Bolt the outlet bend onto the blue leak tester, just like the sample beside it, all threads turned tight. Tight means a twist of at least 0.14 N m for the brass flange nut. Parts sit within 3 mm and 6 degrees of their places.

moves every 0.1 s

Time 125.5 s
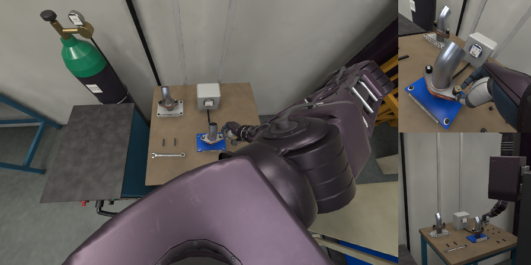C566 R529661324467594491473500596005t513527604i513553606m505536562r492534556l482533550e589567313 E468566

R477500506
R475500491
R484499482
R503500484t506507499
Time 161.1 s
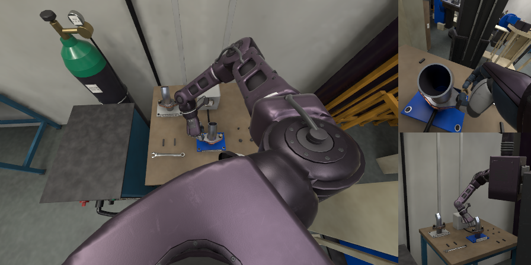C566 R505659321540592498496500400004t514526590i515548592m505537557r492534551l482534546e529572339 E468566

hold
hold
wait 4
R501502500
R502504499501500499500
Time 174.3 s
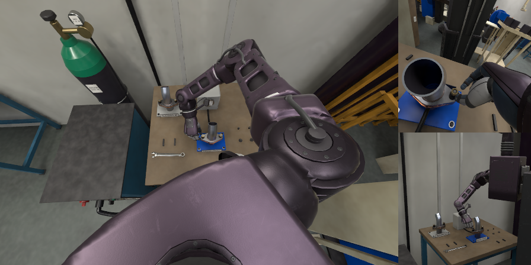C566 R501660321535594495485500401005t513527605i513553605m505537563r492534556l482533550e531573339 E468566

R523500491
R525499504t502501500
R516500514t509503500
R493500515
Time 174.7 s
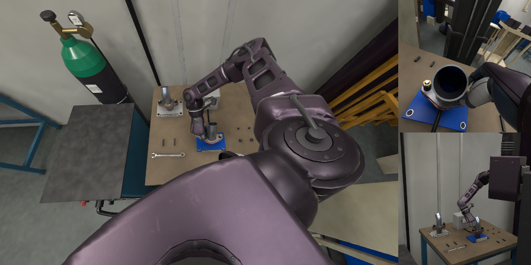C566 R507660323534594494485500401005t513526605i513552605m505537563r492534556l482533550e536572339 E468566

R476500508t501501500
R475500493e482502500
R484499484t499500500e492498501
R507500483e509496501
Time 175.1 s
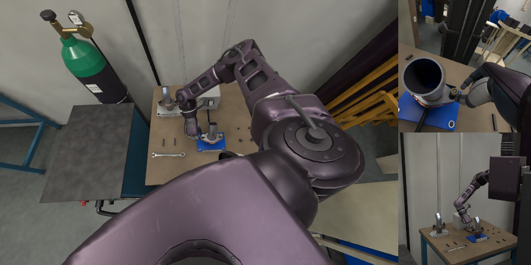C566 R501660320535594495486500401005t513527605i513552605m505537563r492534556l482533550e531573338 E468566

R524500490e521495501
R524500504
R514500514t507505499
R492499515t504504499
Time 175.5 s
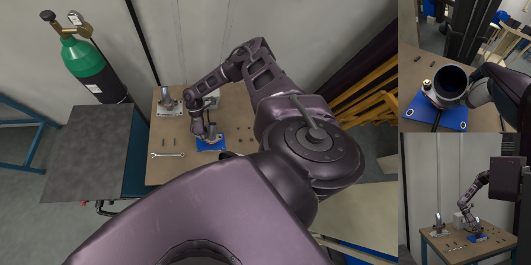C566 R507660323534594495485500401005t513526604i513552605m505537563r492534556l482533550e536572339 E468566

R476500507t501501500
R476500493
R483499485
R506500484e509495501
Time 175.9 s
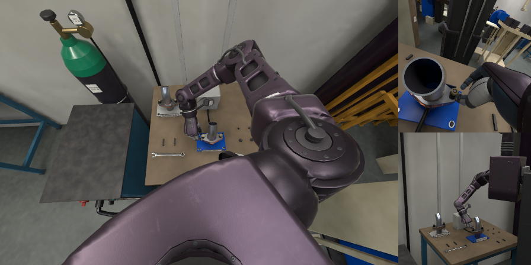C566 R501660320535594495486500401005t513526605i513552605m505537563r492534556l482533550e532573338 E468566

R523500490e520493501
R524499504e517495501
R514500513e507499500
R492499515t503504499e490503500
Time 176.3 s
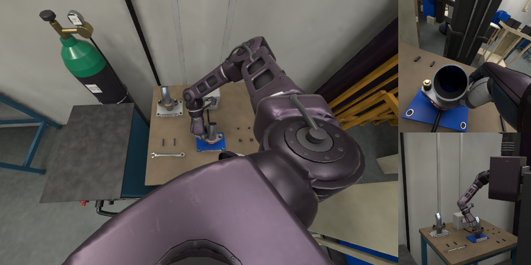C566 R507660323534594495485500401006t512526605i513552605m505537563r492534556l482533550e535571339 E468566

R475500508t501501500e479504499
R476500493
R483499484
R507500483
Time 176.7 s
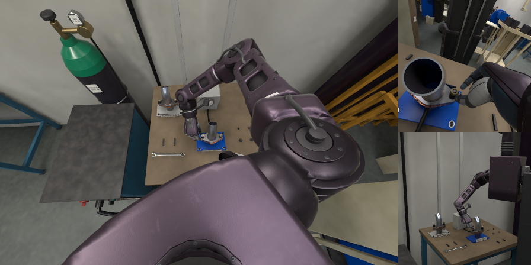C566 R501660320535594495486500401005t513526605i513552605m505537563r492534556l482533550e531573339 E468566

R523500490
R517500500
R503500506t506506499
R493499506t504506499
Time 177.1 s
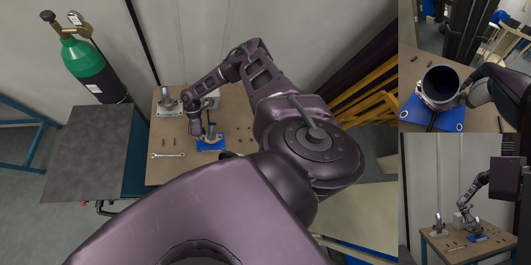C566 R505660321534594495485500401006t513526605i513552605m505537563r492534556l482533550e534572339 E468566

Rt501502499
hold
R500500499t499500500
hold
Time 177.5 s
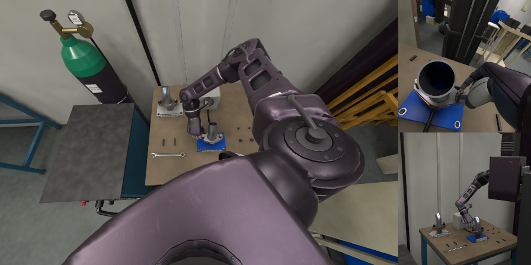C566 R504660321534594494485500401005t513527604i513552605m505537563r492534556l482533550e534572338 E468566

hold
R507500503
R510500506
R498500507
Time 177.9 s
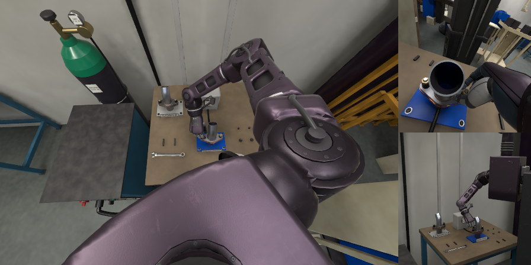C566 R507661323534594494485500401005t513527604i513553605m505537563r492534556l482533550e536572339 E468566

R481499504
R477499493e482501500
R484499484e491497501
R506500483i500497499
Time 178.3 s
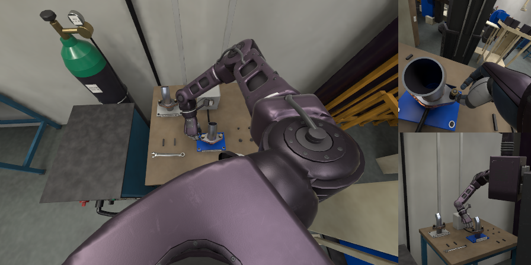C566 R501661320535594495485500401005t513526604i513552605m505537563r492534556l482533550e531573338 E468566

R523500490i500499500
R524500504
R514500514
R492499514t504504499
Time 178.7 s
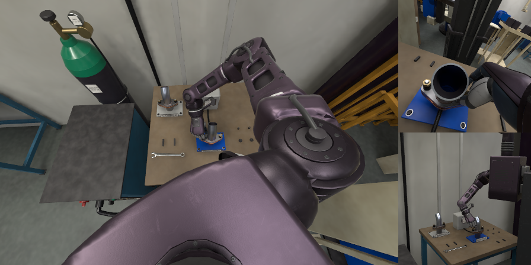C566 R507661323534594495485500401005t512526605i513552605m505537563r492534556l482533550e535572339 E468566

R475500507t501501500
R476500493
R484499485i499497499
R508500484i500498499e508494502
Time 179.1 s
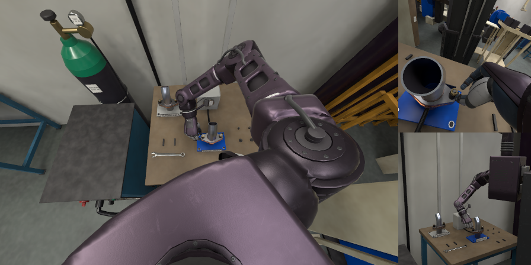C566 R501661320535594495486500401005t513526605i513552605m505537563r492534556l482533550e532574338 E468566

R524500490e518493502
R524499504
R514500513t507506499
R492500515
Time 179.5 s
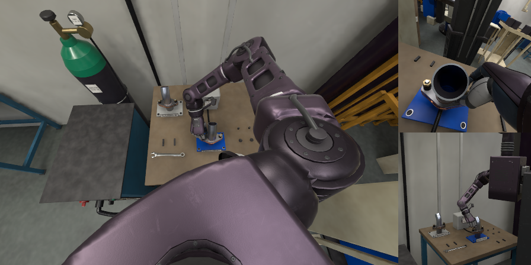C566 R508661322534594495485500401006t512526605i513552605m505537563r492534556l482533550e536572339 E468566

R475500507t501501500
R476500493
R485499484t499499500
R507500483
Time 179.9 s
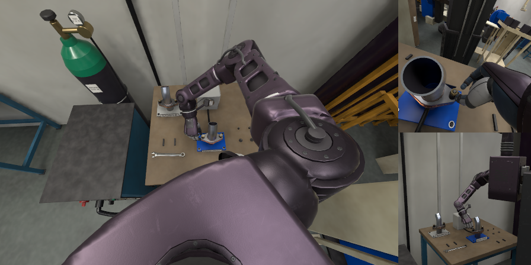C566 R501661320535594495486500401006t513526604i513553605m505537563r492534556l482533550e532573338 E468566

R524499490e518493502
R524499504t502502500
R514500514t507506500
R491500515
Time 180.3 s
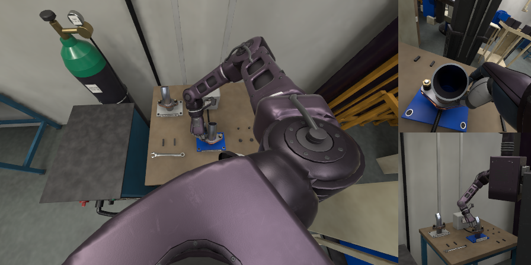C566 R507661323534594495485500401006t512526605i513552605m505537563r492534556l482533550e535572339 E468566

R476500508
R477500493t499500500
R485499484t499499500
R507500483
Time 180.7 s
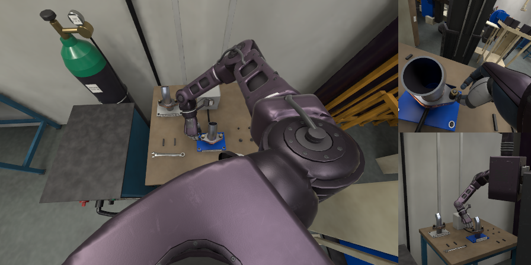C566 R501661320535594495486500401005t512526604i513553605m505537563r492534556l482533550e531573338 E468566

R523500490
R524500504e516495501
R514500514t508506500e505498500
R492499515e489501500
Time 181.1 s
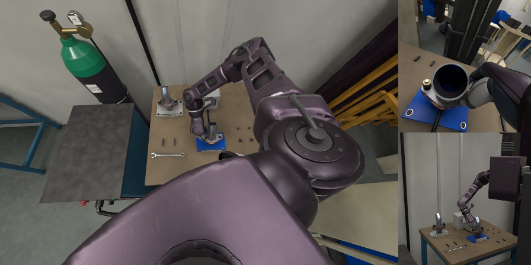C566 R507661323534594495485500401006t513526605i513552605m505537563r492534556l482533550e535572339 E468566

R475500507t501502500
R477500493
R485500484t499499500
R507500483
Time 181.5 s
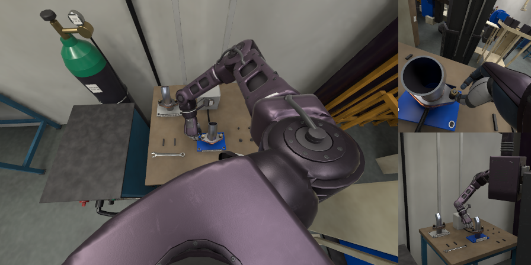C566 R501661320535594495485500401005t513527605i513553605m505537563r492534556l482533550e531573338 E468566

R523500490
R524499504
R515500514t508504500
R493500515t507506499e489501500
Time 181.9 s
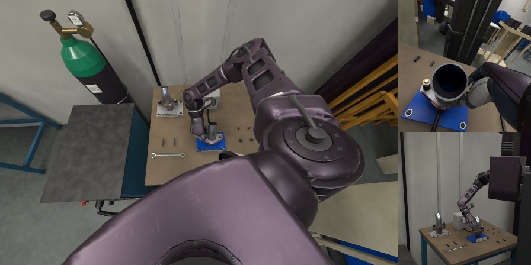C566 R507661323534594494485500401006t512526605i513552605m505537563r492534556l482533550e536572339 E468566

R476500508t502502499e477503500
R476500493t499500500
R484499484t499499500i499495499
R507500483
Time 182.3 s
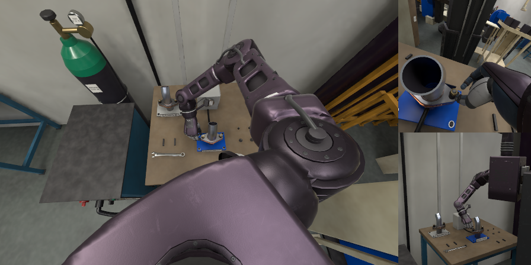C566 R501661320535594495485500401005t513527604i513552605m505537563r492534556l482533550e531573338 E468566

R524500490
R525500504
R514500514t507505500
R492499515
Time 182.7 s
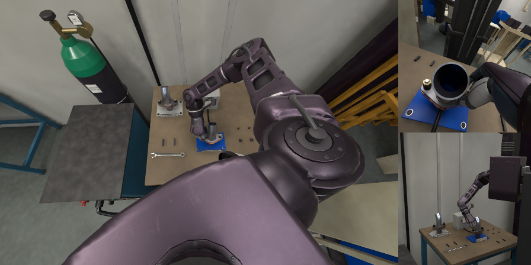C566 R507661323534594495485500401006t513526604i513552605m505537563r492534556l482533550e535572339 E468566

R475500507e478503499
R476500493t499500500e481501500
R483500485t499500500
R507500483
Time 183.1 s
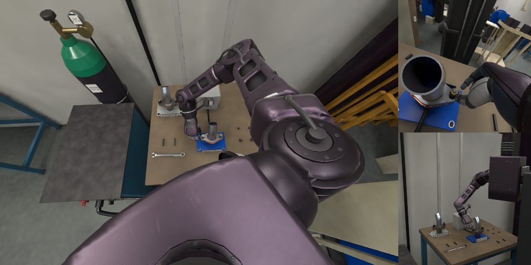C566 R501661320535594495486500401005t512527604i513552605m505537563r492534556l482533550e531573338 E468566

R524499490
R524499504
R514500514t509504500
R492500515t506505500
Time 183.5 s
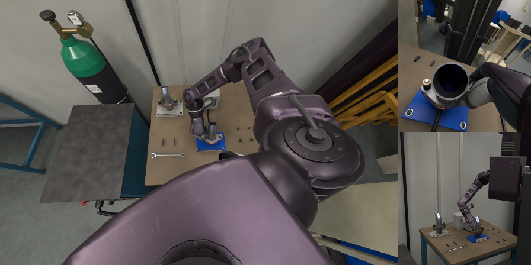C566 R507661323534594495485500401006t513526604i513552605m505537563r492534556l482533550e535572339 E468566

R475500507t502501500
R476500493e483502499
R483499484t499500500e492497501
R506500483t499500500
